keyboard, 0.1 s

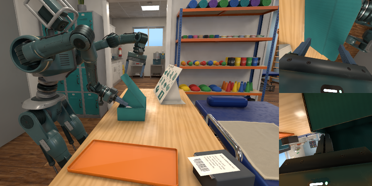R -78 287 877, 87 48 -9, 12 -3 99, 3. L -37 129 999, -23 97 1, -97 -23 7, 86. Base. Camera 386, 0 25 97, 100 1 0

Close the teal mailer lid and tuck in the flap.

R> z2 L> f5
